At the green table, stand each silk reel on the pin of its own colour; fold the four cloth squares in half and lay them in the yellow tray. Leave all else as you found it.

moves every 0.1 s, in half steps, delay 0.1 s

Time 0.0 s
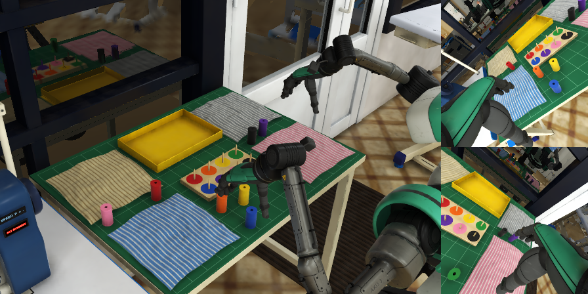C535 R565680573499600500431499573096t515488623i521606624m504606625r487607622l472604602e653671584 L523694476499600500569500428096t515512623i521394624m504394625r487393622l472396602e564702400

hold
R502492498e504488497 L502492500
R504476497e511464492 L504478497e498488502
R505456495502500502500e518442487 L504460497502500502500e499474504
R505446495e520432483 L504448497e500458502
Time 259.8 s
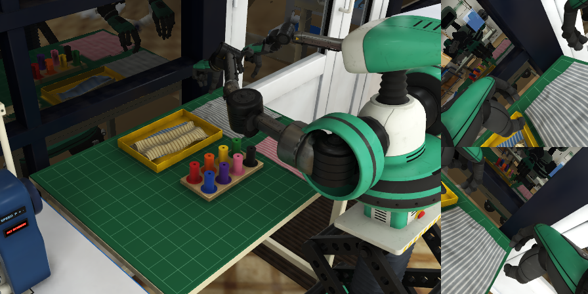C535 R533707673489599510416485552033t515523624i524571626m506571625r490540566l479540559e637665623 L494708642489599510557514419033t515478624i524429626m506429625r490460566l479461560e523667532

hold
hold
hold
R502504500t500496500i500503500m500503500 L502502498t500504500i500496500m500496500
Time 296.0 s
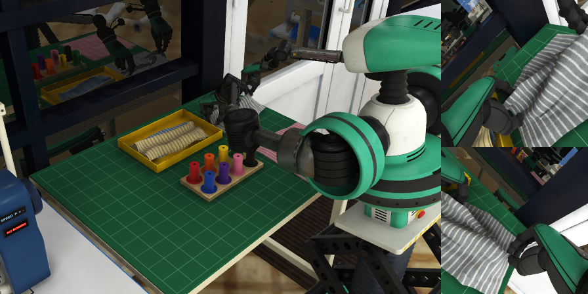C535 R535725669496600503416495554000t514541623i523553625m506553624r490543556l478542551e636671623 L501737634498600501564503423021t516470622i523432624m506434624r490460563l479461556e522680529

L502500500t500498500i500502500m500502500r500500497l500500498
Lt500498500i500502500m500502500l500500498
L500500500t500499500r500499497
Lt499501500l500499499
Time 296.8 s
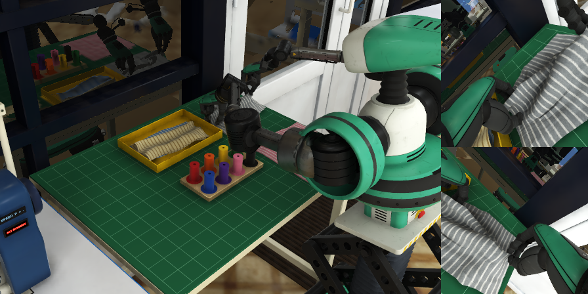C535 R535725669496600503416495554000t514541623i523553625m506553624r490543556l478542551e636671623 L501737634498600501564503423019t515469623i523435625m506436625r490458559l479460554e523680530

Li500501500
Lr500500502l500500502
hold
Lt500496499i500502499m500503499
L498498500t501493499i500503499m500504499r499500498l501500498
L498498502l501499498
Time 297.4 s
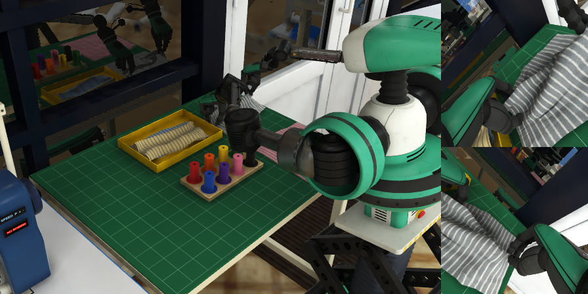C535 R535725669496600503416495554000t514541623i523553625m506553624r490543556l478542551e636671623 L501737634498600501564503423018t515469623i523436625m506436625r490459563l478460557e523680530

Li500502499r500500497l501499498
L498500502t499506502i501497501m500498501r500500499l501500500
Lt499505501m500498501r500501506l500502505
L498500502t500499500i500499501m500501500r500501505l500501504
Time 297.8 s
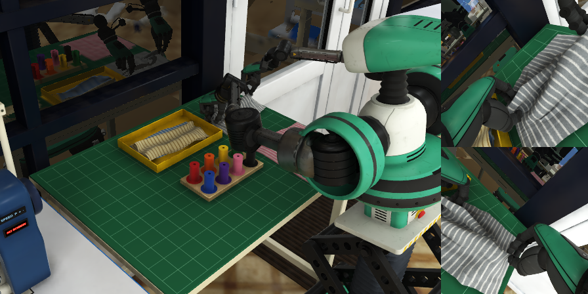C535 R535725669496600503416495554000t514541623i523553625m506553624r490543556l478542551e636671623 L501737635498600501564503423011t516465623i523438624m506439624r490459560l479459554e523680530

Lt501492498i499504499m500504499r500499500l500500501
L498498502r500500497l501500497
Lm500503499r500500497l501500497
Lr500500497l501499498
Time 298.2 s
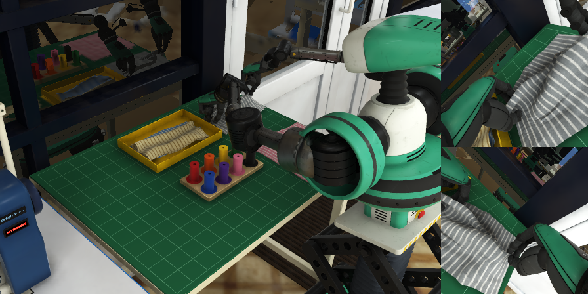C535 R535725669496600503416495554000t514541623i523553625m506553624r490543556l478542551e636671623 L500737635498600501564503423007t516462623i523439624m506441624r490459563l479461557e524680531

L500500500i500501500l500500498
Lr500500497l500500498
Lr500499497l500500498
Ll500499498
L500500500
